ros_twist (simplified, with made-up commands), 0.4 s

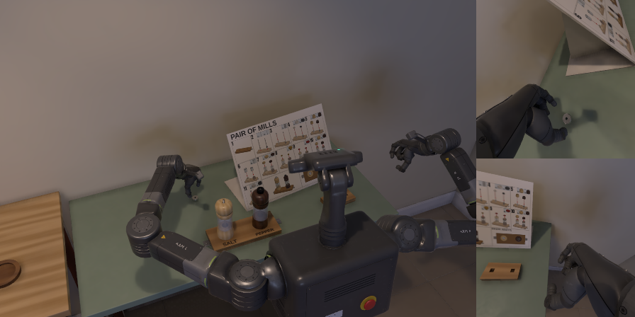R 371 -472 175, 12 38 -92, 95 -30 0, 29, tips 16 17 107, 16 77 107, 6 43 74, -10 40 66, -21 40 59. L 642 201 57, 0 0 -100, -70 72 0, 32, tips 15 -14 124, 15 -79 126, 6 -43 74, -9 -40 66, -21 -39 59. Base. Camera -531 452 1164, 73 -27 -63, -36 -93 -2

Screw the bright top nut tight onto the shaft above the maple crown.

right_twist: {linear: {x: 0.000, y: 0.000, z: 0.000}, angular: {x: 0.00, y: 0.00, z: 0.00}}
right_gripper: {position: 0.029}
right_thumb: {thumb_x: 0.000, thumb_y: 0.000, thumb_z: 0.000}
right_index: {index_x: 0.000, index_y: 0.000, index_z: 0.000}
right_middle: {middle_x: 0.000, middle_y: 0.000, middle_z: 0.000}
right_ring: {ring_x: 0.000, ring_y: 0.000, ring_z: 0.000}
right_little: {little_x: 0.000, little_y: 0.000, little_z: 0.000}
left_twist: {linear: {x: -0.001, y: -0.001, z: -0.078}, angular: {x: 0.00, y: 0.00, z: 0.00}}
left_gripper: {position: 0.020}
left_thumb: {thumb_x: 0.000, thumb_y: -0.017, thumb_z: 0.000}
left_index: {index_x: 0.000, index_y: 0.019, index_z: 0.000}
left_middle: {middle_x: 0.000, middle_y: 0.000, middle_z: 0.000}
left_ring: {ring_x: 0.000, ring_y: 0.000, ring_z: 0.000}
left_little: {little_x: 0.000, little_y: 0.000, little_z: 0.000}
cmd_vel: {linear: {x: 0.000, y: 0.000}, angular: {z: 0.000}}
